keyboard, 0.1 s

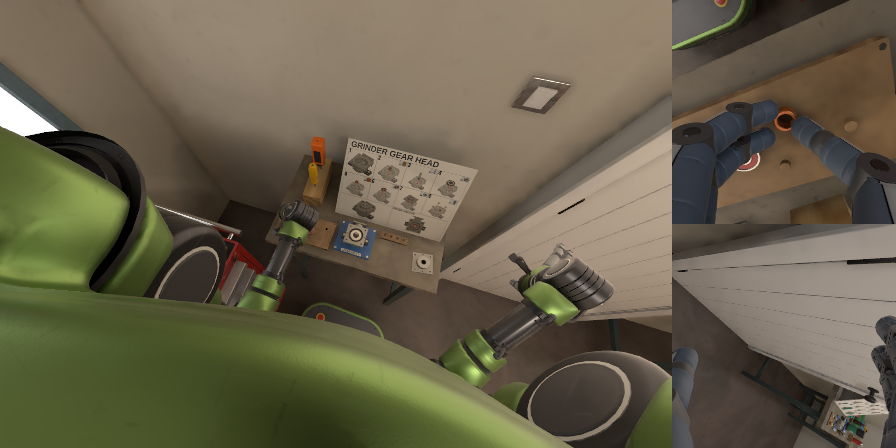R 544 676 172, 59 64 48, 50 -77 41, 126, tips 0 -75 146, 12 74 147, -12 74 147. L -148 876 367, 0 100 0, -71 0 71, 10, tips 0 14 146, 12 -12 147, -12 -13 146. Base. Head 20 66. Camera 918, 0 91 41, 100 0 0

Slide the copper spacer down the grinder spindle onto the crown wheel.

L> x9 thumb 0 -1 0 index 0 1 0 middle 0 1 0
